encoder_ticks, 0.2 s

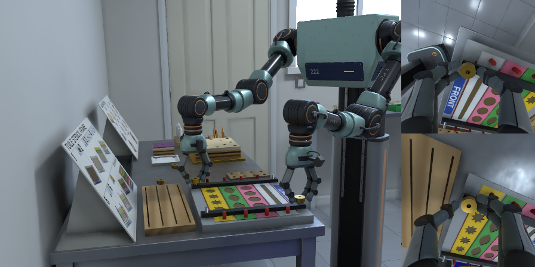R joints 52 -6 40 -4 -92 -166, 658 -176 61, 0 0 -100, -99 16 0, 32, tips 0 -25 145, 12 24 146, -12 24 146. L joints 30 -10 77 -9 -107 166, 568 164 61, 0 0 -100, 96 -29 -1, 32, tips 0 25 145, 12 -24 146, -12 -24 146. Torso joints 800. Base. Camera 1433 750 450, -64 -74 -20, -75 66 -3
2636,1979,2507,2004,1001,157,32,0,-25,145,12,24,146,-12,24,146,2393,1934,2920,1942,828,3934,32,0,25,145,12,-24,146,-12,-24,146,800,0,0,2048

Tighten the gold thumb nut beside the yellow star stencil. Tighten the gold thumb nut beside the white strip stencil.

2636,1978,2509,2003,999,177,23,0,-20,145,12,20,146,-12,19,146,2394,1935,2918,1943,829,3914,26,0,22,145,12,-20,146,-12,-20,146,800,0,0,2048
